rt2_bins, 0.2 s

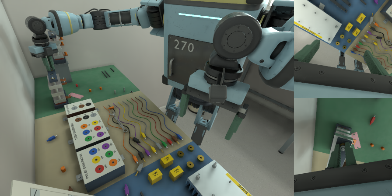R 436 -633 182, 0 0 -100, -98 -18 0, 12. L 393 179 268, 0 0 -100, 0 -100 0, 110. Base. Camera 712 235 529, -66 -50 -56, -63 78 4

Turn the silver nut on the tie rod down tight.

0 128 128 128 128 128 45 255 128 128 128 128 128 128 0 128 128 128
